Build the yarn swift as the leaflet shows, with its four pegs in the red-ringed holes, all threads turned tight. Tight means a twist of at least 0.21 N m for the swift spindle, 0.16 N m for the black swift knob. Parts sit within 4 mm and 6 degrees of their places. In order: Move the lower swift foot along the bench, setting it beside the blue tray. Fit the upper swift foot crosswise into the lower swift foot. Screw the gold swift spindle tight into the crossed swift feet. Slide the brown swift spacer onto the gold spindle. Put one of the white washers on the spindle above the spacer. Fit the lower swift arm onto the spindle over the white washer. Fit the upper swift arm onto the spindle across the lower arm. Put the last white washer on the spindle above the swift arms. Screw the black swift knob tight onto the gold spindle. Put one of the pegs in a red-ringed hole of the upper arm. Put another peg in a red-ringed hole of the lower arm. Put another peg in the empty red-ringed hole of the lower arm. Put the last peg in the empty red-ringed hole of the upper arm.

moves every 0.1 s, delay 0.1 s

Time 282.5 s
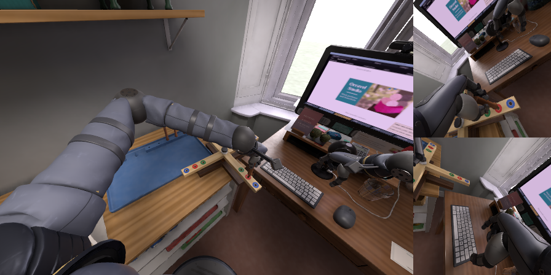C543 R613620321500600500500500600042t515508624i515586625m507544574r490540566l478539559e637552223 L547619332501600501424501435007t515466624i524445626m506442625r490458559l479459553e450555333 E517543

L499501500
L500502500499500501500
L500502500499500502500
L500503501499500502500
L500506500
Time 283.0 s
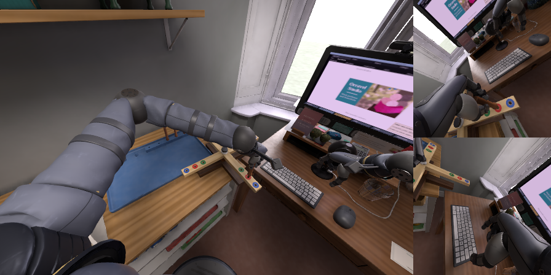C543 R613620321500600500500500600042t515508624i515586625m507544574r490540566l478539559e638552223 L547620332500600500424500435007t515466624i524445626m506442625r490458559l479459553e451555333 E517543

L500508500
L500509500
L500509500
L500508499
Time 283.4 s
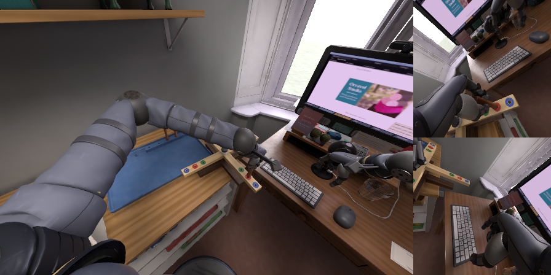C543 R613620321500600500500500600042t515508624i515586625m507544574r490540566l478539559e638552223 L547623332499600499424499435007t515466624i524445626m506442625r490458559l479459553e451556333 E517543

L500505500
hold
L499501500
hold
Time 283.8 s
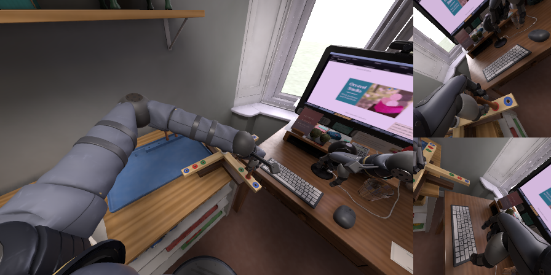C543 R613620321500600500500500600042t515508624i515586625m507544574r490540566l478539559e637552223 L547625332499600499424499435007t515466624i524445626m506442625r490458559l479459553e451558333 E517543

hold
hold
Lt500497499i500501500m500502499
Lt500501500i500501500m500501500
Lt500502500i500499500m500498500
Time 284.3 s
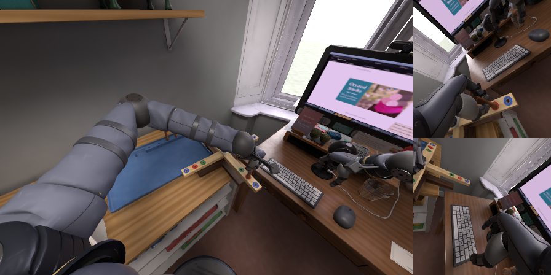C543 R613620321500600500500500600042t515508624i515586625m507544574r490540566l478539559e637552223 L547626332499600499424499435008t515466624i524444626m506442625r490458559l479459553e451558333 E517543

Lt500503500i500497500m500497500
Lt500503500i500495500m500495500
Lt500507500i500489500m500492500r500500502l500500501
Lt500508500i500488500m500491500l500501504
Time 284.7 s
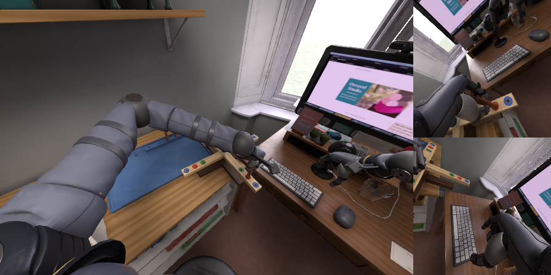C543 R613620321500600500500500600042t515508624i515586625m507544574r490540566l478539559e637552223 L547626332499600499424499435015t515470625i524441626m506438626r490458559l479459553e451558333 E517543

Lt500506500
Lr500500502l500501504
Lr500500502
hold
Lr500500502l501500501
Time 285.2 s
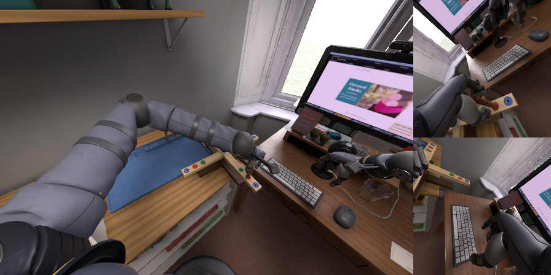C543 R613620321500600500500500600042t515508624i515586625m507544574r490540566l478539559e637552223 L547626332499600499424499435032t515477625i524430626m506430626r490458562l478461558e451558333 E517543

Lr500500502
Ll501500501
Lr500501501
Lr500501501
hold
L500494500r500501501
L500485500e501487499
L500474500
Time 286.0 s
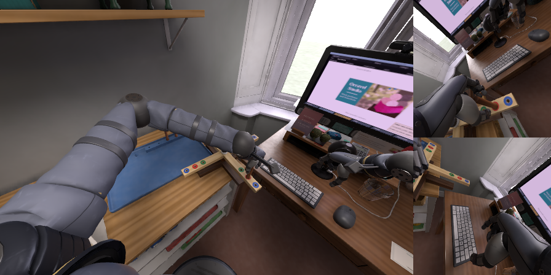C543 R613620321500600500500500600042t515508624i515586625m507544574r490540566l478539559e637552223 L547625332499600499424499435032t515477625i524430626m506430626r490459565l479461559e451558333 E517543

L500466500
L491465506
L476473516
L464483525500499500500e461491497
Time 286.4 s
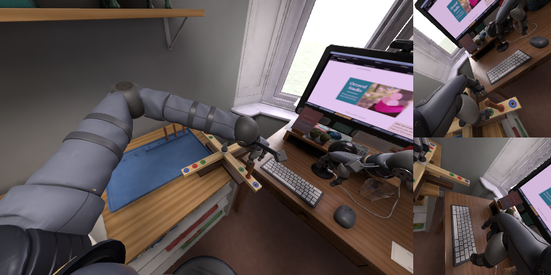C543 R613619321500600500500500600042t515508624i515586625m507544574r490540566l478539559e637552223 L546612333499600500424499435032t515477625i524430626m506430626r490460566l479461559e448549332 E517543

L458492529e456496495
L456498531e457501493
L456502531e458505491
L457502530500499500500e460504489
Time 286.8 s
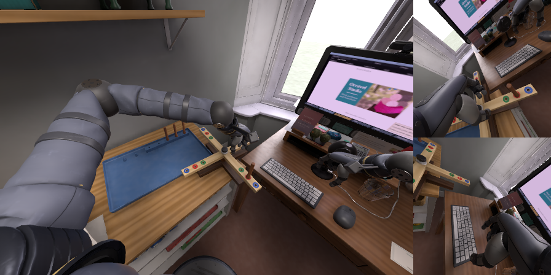C543 R613620321500600500500500600042t515508624i515586625m507544574r490540566l478539559e638552223 L529608345499600500425499434032t515477625i524430626m506430626r490460566l479461559e431548330 E517543

L457503530e464505488
L457503531e467504487
L457504530500499500500
L457504530
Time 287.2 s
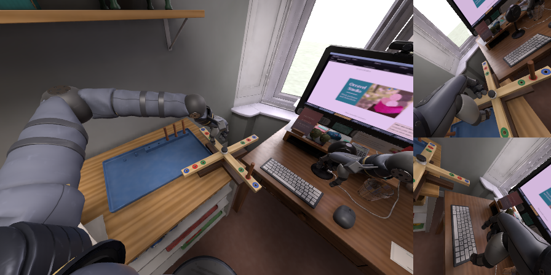C543 R613620321500600500500500600042t515508624i515586625m507544574r490540566l478539559e638552223 L510609358499600500425499434032t515477625i524430626m506430626r490460566l479461559e414550325 E517543

L457505530
L457505531500499500500
L457505530
L457506530e484503489
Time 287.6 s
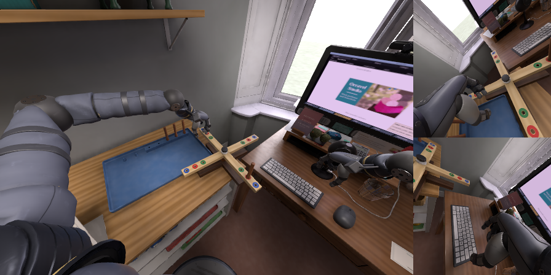C543 R613620321500600500500500600042t515508624i515586625m507544574r490540566l478539559e638552223 L492611371499600500426499433032t515477625i524430626m506430626r490460566l479461559e403553319 E517543

L457506530
L457506530500499500500
L457507530
L457508530501499500500
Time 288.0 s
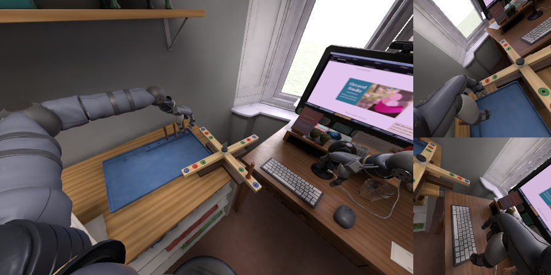C543 R613620321500600500500500600042t515508624i515586625m507544574r490540566l478539559e638552223 L473613384500600499427499432032t515477625i524430626m506430626r490460566l479461559e397556315 E517543

L457508531
L458509530
L458510530500499500500e506506506
L461512528
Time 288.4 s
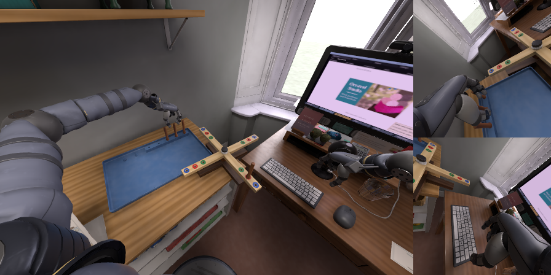C543 R613620321500600500500500600042t515508624i515586625m507544574r490540566l478539559e638552223 L455617398500600500427500431032t515477625i524430626m506430626r490460566l479461559e396560315 E517543

L465515525
L473518518
L484517511
L493513505
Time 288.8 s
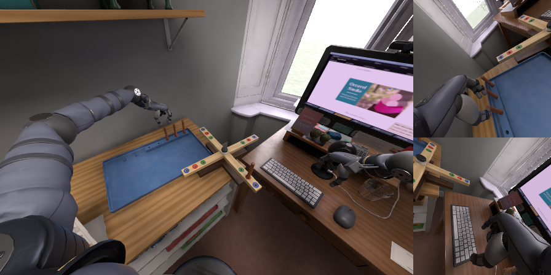C543 R613620321500600500500500600042t515508624i515586625m507544574r490540566l478539559e638552223 L440623408500600499428500431032t515477625i524430626m506430626r490460566l479461559e401565318 E517543

hold
hold
L500499500
hold
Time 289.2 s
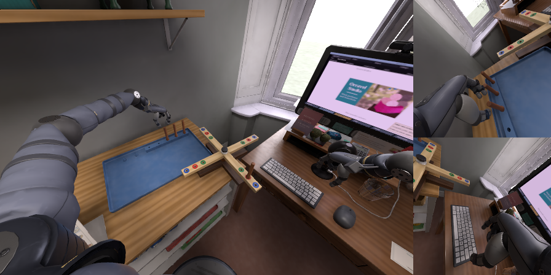C543 R613620321500600500500500600042t515508624i515586625m507544574r490540566l478539559e638552223 L438627409500600500428500431032t515477625i524430626m506430626r490460566l479461559e402566319 E517543

L500500500
hold
hold
L500510500
L500521500
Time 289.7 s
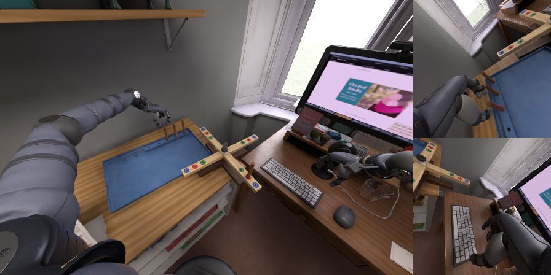C543 R613620321500600500500500600042t515508624i515586625m507544574r490540566l478539559e638552223 L438627410500600500428500431032t515477625i524430626m506430626r490460566l479461559e402566319 E517543

L500529500
R500500500 L500529500
L500524500
L500515500
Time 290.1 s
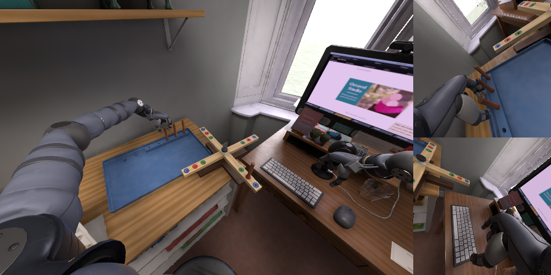C543 R613620321500600500500500600042t515508624i515586625m507544574r490540566l478539559e638552223 L438639409500600500428500431032t515477625i524430626m506430626r490460566l479461559e404572319 E517543

L500507499e501500500
hold
L500500500
hold
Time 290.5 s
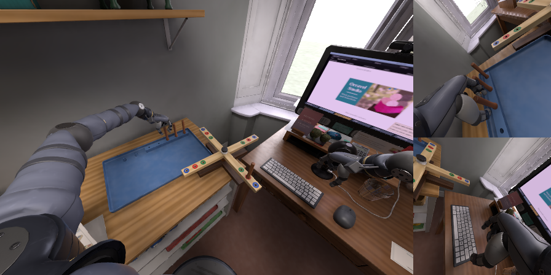C543 R613620321500600500500500600042t515508624i515586625m507544574r490540566l478539559e638552223 L438642409500600500428500431032t515477625i524430626m506430626r490460566l479461559e405573320 E517543

Lt500494500i499507500m500506500
hold
Lt500494500i500507500m500506500
Lt500495500i500507500m500506500
Lt500495500i500507500m500506500
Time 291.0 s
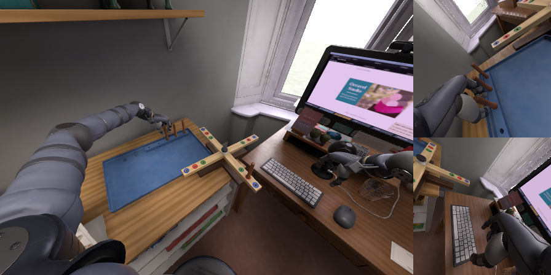C543 R613620321500600500500500600042t515508624i515586625m507544574r490540566l478539559e638552223 L438642409500600500428500431019t515471625i524437626m506436626r490460566l479461559e406573320 E517543

Lt500495500i500507500m500506500
Lt500495500i500507500m500506500
Lt500500499i500507499m500506499
Lt501492498i499505498m500503498
